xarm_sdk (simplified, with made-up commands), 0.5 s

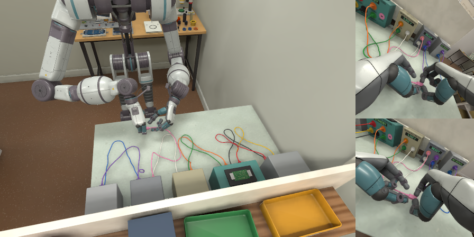R 479 27 38, 0 14 -99, 100 -1 0, 1, tips 25 42 133, 27 71 136, 9 56 78. L 475 75 59, 11 -88 -47, -95 -23 19, 13, tips 21 -34 153, 23 -82 154, 9 -54 93. Base. Camera 1180 28 943, -63 17 -76, 21 98 4
right.set_servo_cartesian([479.3, 27.0, 38.0, 179.8, -8.1, 89.5])
right.set_gripper_position(10)
right.move_thumb(24.7, 41.7, 132.7)
right.move_index(27.0, 70.9, 135.6)
right.move_middle(8.8, 56.2, 78.4)
left.set_servo_cartesian([474.9, 75.1, 59.1, 157.5, -59.5, -56.9])
left.set_gripper_position(95)
left.move_thumb(21.2, -34.0, 153.1)
left.move_index(23.3, -81.6, 154.4)
left.move_middle(8.8, -54.0, 93.1)
base.move(0.0, 0.0, 0.0)

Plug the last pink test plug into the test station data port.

right.set_servo_cartesian([479.2, 26.7, 37.5, 179.9, -8.0, 89.4])
right.set_gripper_position(0)
right.move_thumb(26.3, 48.4, 130.1)
right.move_index(28.1, 64.2, 132.1)
right.move_middle(8.8, 56.2, 78.3)
left.set_servo_cartesian([474.8, 73.5, 55.5, 157.5, -59.4, -56.9])
left.set_gripper_position(94)
left.move_thumb(21.0, -34.0, 153.0)
left.move_index(23.2, -81.8, 154.4)
left.move_middle(8.7, -54.1, 92.6)
base.move(0.1, 0.0, 0.0)
